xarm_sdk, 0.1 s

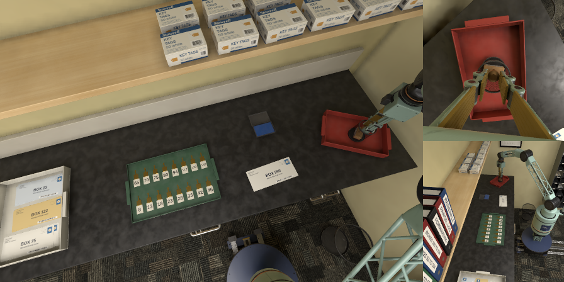R -665 -656 1008, 0 0 -100, 73 69 0, 28. Camera 142 -433 1900, -6 -39 -92, -96 28 -6
arm.set_servo_cartesian([-665.1, -655.6, 1007.8, 179.9, -0.1, 133.5])
arm.set_gripper_position(137)

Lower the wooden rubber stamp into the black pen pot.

arm.set_gripper_position(187)
